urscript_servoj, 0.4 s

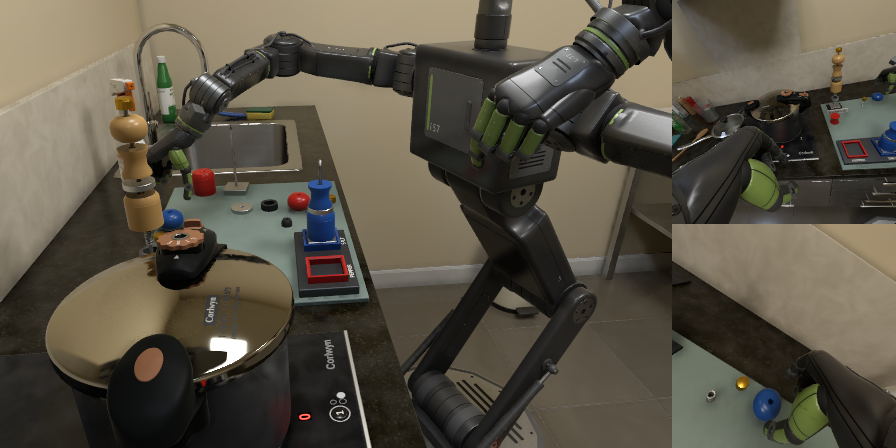R joints 98 42 -104 86 64 -60 75, 627 -225 81, 5 14 -99, 95 -31 0, 42, tips 15 7 125, 15 86 126, 6 43 74, -10 40 66, -21 39 60. L joints 128 96 -82 116 110 -89 34, 332 369 298, 1 -38 -92, -100 0 -1, 14, tips 15 -27 124, 15 -67 126, 6 -43 74, -10 -40 66, -22 -39 60. Torso joints 431. Base. Camera 747 791 487, -40 -80 -44, -89 45 0
servoj([1.7184, 0.7390, -1.8161, 1.5095, 1.1155, -1.0425, 1.3139]) # right
rq_move(143) # right
set_thumb([0.015, 0.007, 0.125]) # right
set_index([0.015, 0.086, 0.126]) # right
set_middle([0.006, 0.043, 0.074]) # right
set_ring([-0.010, 0.040, 0.066]) # right
set_little([-0.021, 0.039, 0.060]) # right
servoj([2.2298, 1.6816, -1.4324, 2.0278, 1.9123, -1.5548, 0.6016]) # left
rq_move(219) # left
set_thumb([0.015, -0.027, 0.124]) # left
set_index([0.015, -0.067, 0.126]) # left
set_middle([0.006, -0.043, 0.074]) # left
set_ring([-0.010, -0.040, 0.066]) # left
set_little([-0.022, -0.039, 0.060]) # left
set_torso([0.431])
set_base([0.000, 0.000, 0.0000])

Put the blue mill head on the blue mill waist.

servoj([1.6755, 0.7301, -1.8212, 1.5046, 1.0734, -1.0163, 1.3446]) # right
set_middle([0.006, 0.044, 0.074]) # right
rq_move(218) # left
set_thumb([0.015, -0.026, 0.124]) # left
set_ring([-0.010, -0.040, 0.065]) # left
set_little([-0.021, -0.039, 0.060]) # left
set_base([0.000, 0.000, 0.0005])
